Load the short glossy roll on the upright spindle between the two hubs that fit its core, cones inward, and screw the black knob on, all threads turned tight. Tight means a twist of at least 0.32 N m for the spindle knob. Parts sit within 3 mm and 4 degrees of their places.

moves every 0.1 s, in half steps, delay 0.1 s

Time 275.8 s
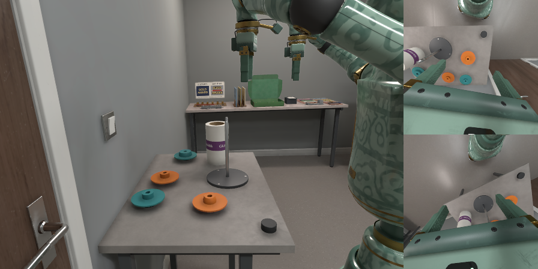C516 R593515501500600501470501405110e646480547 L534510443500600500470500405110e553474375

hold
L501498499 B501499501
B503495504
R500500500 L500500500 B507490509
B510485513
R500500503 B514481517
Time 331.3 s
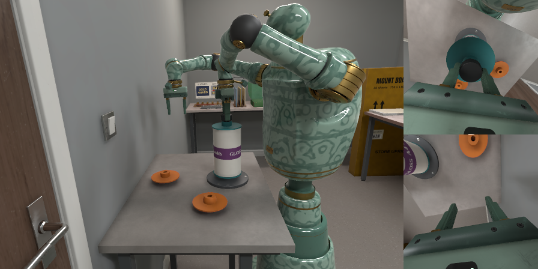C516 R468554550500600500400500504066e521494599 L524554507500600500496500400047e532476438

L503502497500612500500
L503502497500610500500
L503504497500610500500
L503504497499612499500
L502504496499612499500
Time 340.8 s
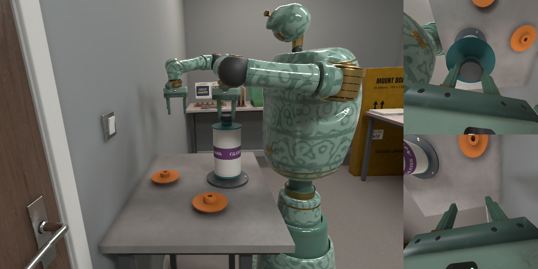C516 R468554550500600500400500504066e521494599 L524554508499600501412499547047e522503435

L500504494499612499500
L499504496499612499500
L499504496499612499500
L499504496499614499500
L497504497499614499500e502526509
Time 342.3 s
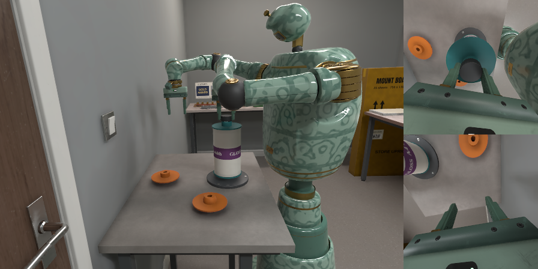C516 R468553550500600500400500504066e521493599 L524554507500600500588500453047e522521438

L501506501499612499500
L503506500499606499500
L503506500499568499500
hold
L503506500500506500500
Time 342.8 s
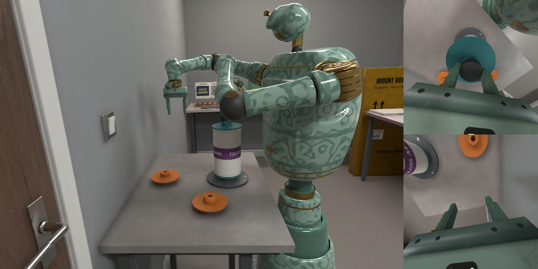C516 R468554550500600500400500504066e521494599 L524554507500600500538500408047e524529441

hold
hold
L503506500500500500512
hold
hold
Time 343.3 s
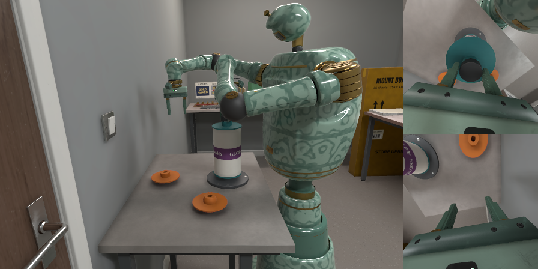C516 R468554550500600500400500504066e521494599 L524555507500600500537500407059e524530441

hold
L501498499500492500500
L501498499500454500500
L501498499499414501500
L500498500500394500500
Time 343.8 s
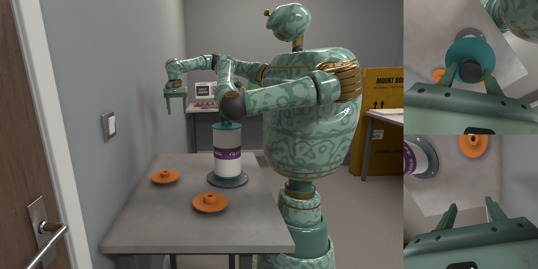C516 R468554550500600500400500504066e521494599 L524555507500600500564500423059e523527440

L500498500500390500500
L500500500500390500500
L501498499500390500500
L501498499501392501500
L501498499500390503500e499454490
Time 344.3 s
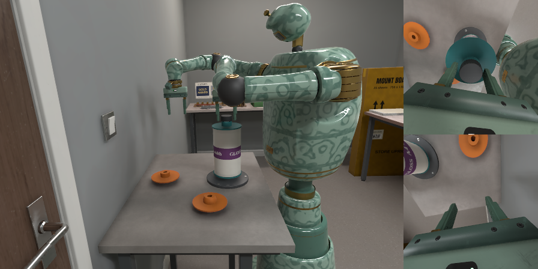C516 R468554550500600500400500504066e521494599 L524555507500600500599500513059e522514436

L500498500500390500500
L500498500500390500500
L500498500500390500500
L503498500500390500500e504462496
L503498500500390500500
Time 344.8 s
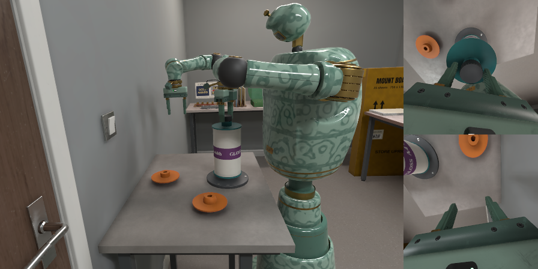C516 R468554550500600500400500504066e521494599 L524555507500600500542500591059e523502434

L501500499500390500500
L500498500499390501500
L501498499499392501500
L501498499500390500500
L501498499500390500500
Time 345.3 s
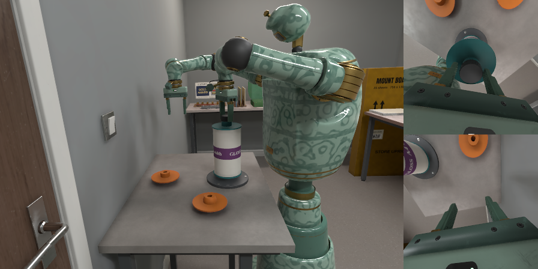C516 R468553550500600500400500504066e521494599 L524555507500600500455500589059e525491435

L500498500500390500500
L501498501500390500500
L501498501500390500500
L501498499500390500500
L501498499500390500500
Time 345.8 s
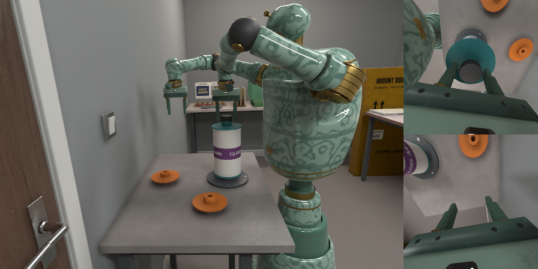C516 R468554550500600500400500504066e521494599 L524555507500600500400500509059e531478438

L501498499500390500500e523464517
L501498501500390500500e512482511
L500500500500398500500e504494504
L500500500500436500500
L501498499500476500500
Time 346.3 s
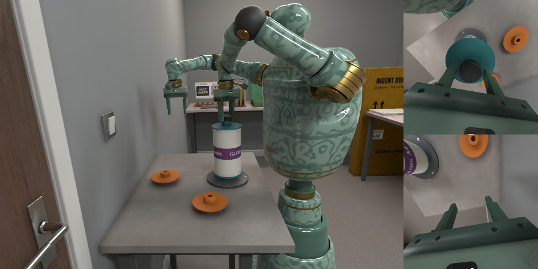C516 R468554550500600500400500504066e521494599 L524555507500600500435500424059e536470442

hold
L501500499500500500485
L500500500
hold
hold
L500500500500508500496
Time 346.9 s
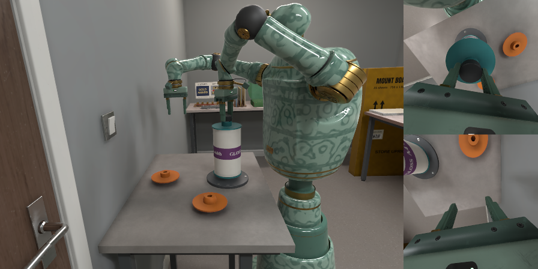C516 R468553550500600500400500504066e521494599 L525555507500600500438500421047e536470442

L500500500500546500500
L500500500500586500500
L500500500500606500500
L500502500500610500500
L500502500500610500500
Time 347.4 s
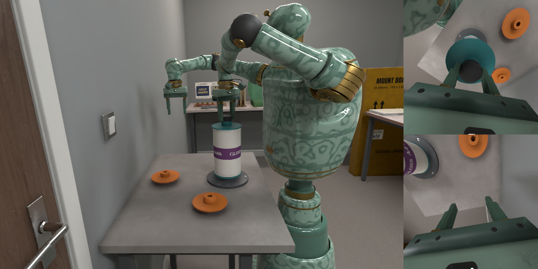C516 R468554550500600500400500504066e521494599 L525555507500600500408500462047e531477438

L501502499500610500500
L501502499500610500500
L501502499500610500500
L501502499500610500500
L501502499500612500500
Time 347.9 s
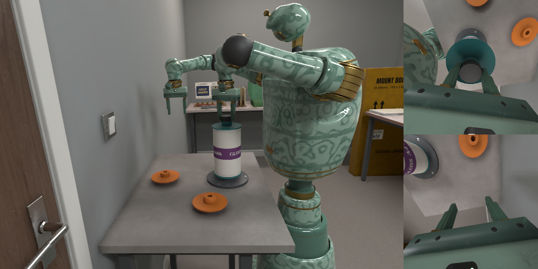C516 R468554550500600500400500504066e521494599 L524555507500600500418500557047e525491435

L501502499501612499500
L501504499500610497500
L501504499500610497500
L503504497500610497500
L503504497499610499500
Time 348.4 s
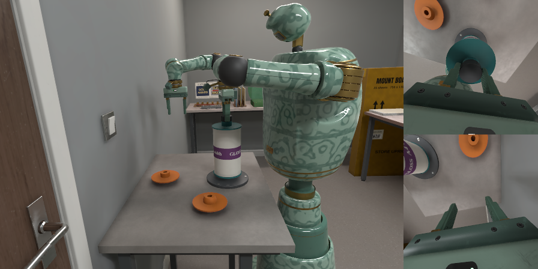C516 R468553550500600500400500504066e521494599 L524555508499600500505500600047e522504435

L503504497499612499500e498558510
L503504497499612499500
L503504497499610499500
L503504497499610499500
L502504496499610499500e501522504
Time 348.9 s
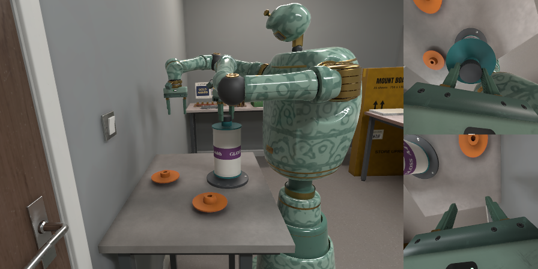C516 R468554550500600500400500504066e521493599 L524555508499600500587500549047e522517437

L502504496499610499500e500504500
L502504496499612499500e500508503
L500504497499612499500
L500504497499610499500
L500504497497610497500
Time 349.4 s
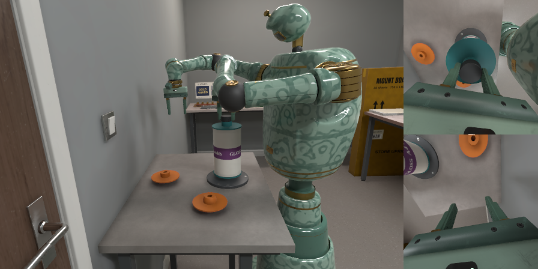C516 R468554550500600500400500504066e521494599 L524555508499600501588501453047e522522438

L500504497497610497500e511548522
L501504499499576499500
L501504499500536500500
hold
hold
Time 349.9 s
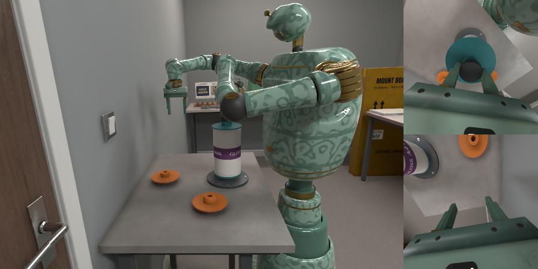C516 R468553550500600500400500504066e521494599 L524555507499600500540501408047e524530441

L501504499499504499520
hold
hold
hold
L503496500
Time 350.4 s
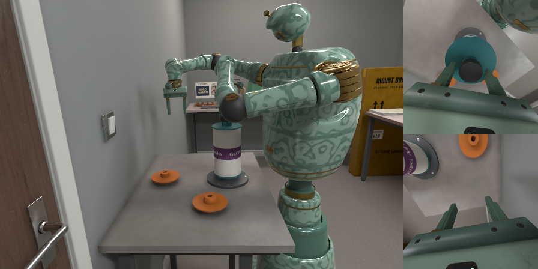C516 R468554550500600500400500504066e521494599 L524555507500600500538500407066e524531441

L503490500500492500500
L503480500500482500500
L501470499500472500500
L500464500500466500500e492448494
L501462499500462500500
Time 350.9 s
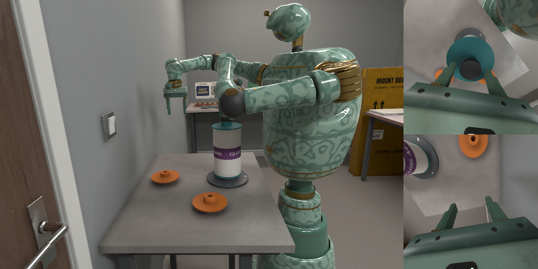C516 R468554550500600500400500504066e521494599 L524551507500600500551500414066e523523440

L500462497500462500500
L500462492500462500500
L498464486500462500500
L496468477500460500500
L496474471500460500500
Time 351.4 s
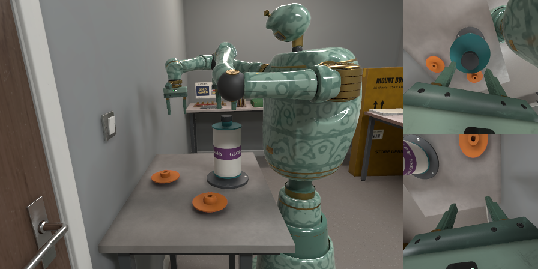C516 R468554550500600500400500504066e521494599 L524541505500600500577500437066e522510436

L495480467500462500500
L495484464500462500500
L495486464500462500500
L495488464500462500500
L495488464500462500500
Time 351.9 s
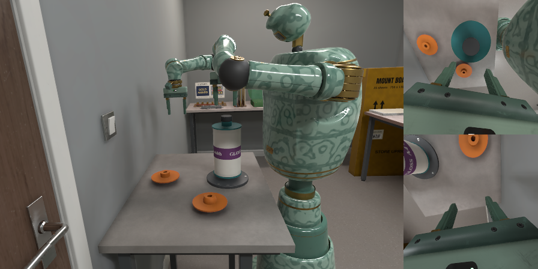C516 R468554550500600500400500504066e521494599 L522537496500600500595500468066e523502426

L494488463500462500500
L497488463500462500500
L497488463500462500500
L494488463499462499500
L492486464499462499500
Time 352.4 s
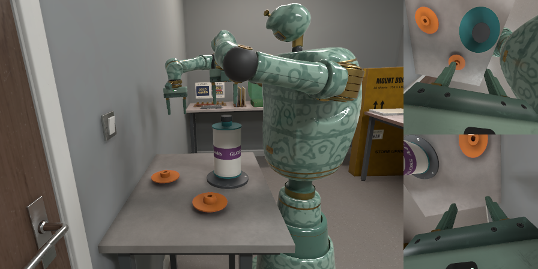C516 R468554550500600500400500504066e521494599 L521534488500600500600500499066e525497417

L495488467500466500500
L498490470500470500500
L499492477500476500500
L498494486500484500500
hold
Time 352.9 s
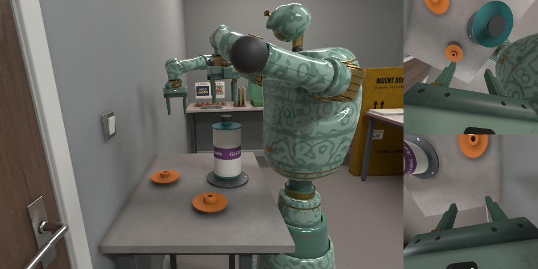C516 R468554550500600500400500504066e521494599 L519531479500600501596500528066e529492409

hold
hold
hold
hold
hold
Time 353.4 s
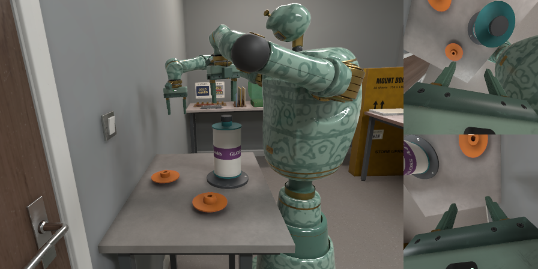C516 R468554550500600500400500504066e521494599 L519531479500600500595500531066e529492408

hold
hold
hold
hold
hold
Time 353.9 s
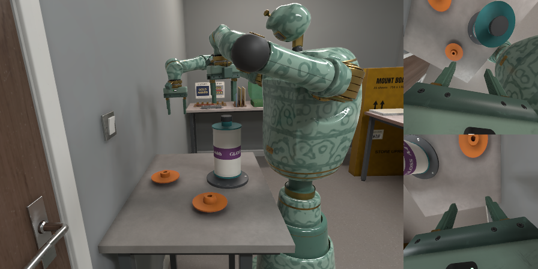C516 R468554550500600500400500504066e521494599 L519531479500600500595500531066e529492408

done
